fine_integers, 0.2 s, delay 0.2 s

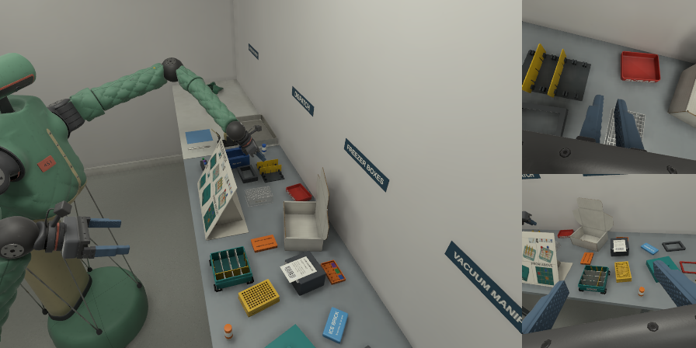R 666 -469 456, 77 47 -43, 57 -81 13, 110. L 971 307 203, 57 21 -80, 34 -94 0, 16. Base. Camera 1062 -986 1042, -6 81 -59, 100 7 0
66631,-46919,45603,-23392,-8559,-15378,11000,97111,30736,20326,-28336,-5008,-9526,1585,0,0,0

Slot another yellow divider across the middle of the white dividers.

66632,-46959,45588,-23396,-8567,-15388,11000,97471,39660,15200,-28246,-5013,-9819,1585,-4,6,3
